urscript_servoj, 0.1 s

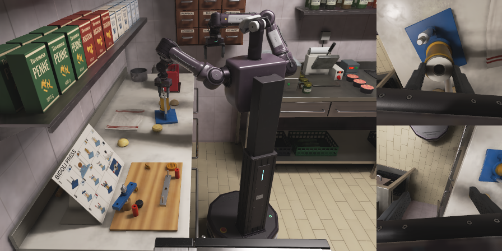R joints 150 -9 -118 73 -77 67 164, 439 74 430, 0 0 -100, 0 100 0, 110. L joints -39 132 18 94 -58 29 88, 495 419 181, 1 1 -100, 58 81 1, 48. Torso joints 829. Base. Camera -1226 774 973, 82 -25 -51, -30 -95 -2
servoj([2.6107, -0.1594, -2.0551, 1.2702, -1.3403, 1.1627, 2.8699]) # right
rq_move(0) # right
servoj([-0.6787, 2.3115, 0.3094, 1.6377, -1.0094, 0.5057, 1.5390]) # left
rq_move(144) # left
set_torso([0.829])
set_base([0.000, 0.000, 0.0000])

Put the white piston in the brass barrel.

servoj([-0.6788, 2.3131, 0.3098, 1.6374, -1.0106, 0.5066, 1.5398]) # left
rq_move(107) # left
set_base([0.000, 0.000, 0.0001])
